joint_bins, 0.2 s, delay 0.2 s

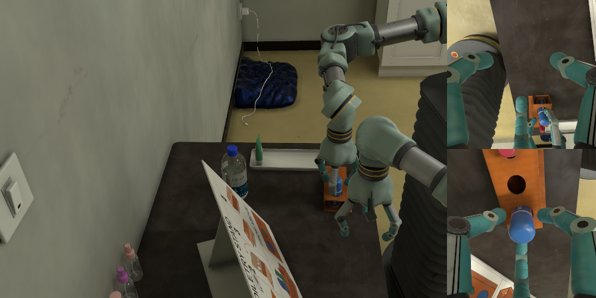R joints 83 8 -92 90 -130 104 104, 473 38 76, 0 0 -100, -59 81 0, 46, tips 0 -31 146, 27 16 146, -27 15 146. L joints 85 51 -82 110 -131 117 32, 468 262 149, 0 0 -100, 98 21 0, 80, tips 0 49 147, 41 -24 146, -41 -24 147. Torso joints 266. Base. Camera 776 1026 978, -2 -80 -60, -99 8 -8

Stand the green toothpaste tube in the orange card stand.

130 128 129 129 129 130 127 87 128 128 128 128 128 128 128 128 128 128 128 128 128 128 128 128 144 128 128 128 128 128 128 128 128 128 128 128 128 128
